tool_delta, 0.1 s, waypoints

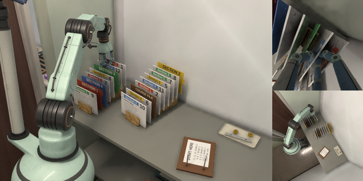R -176 736 1491, 4 100 5, 62 -7 78, 4, tips 0 -12 146, 7 5 147, -8 5 146. Base. Camera 949, 0 53 85, 100 0 0

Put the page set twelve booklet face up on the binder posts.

R500500500500500500527t500531477i467480465m533480467 B500500500
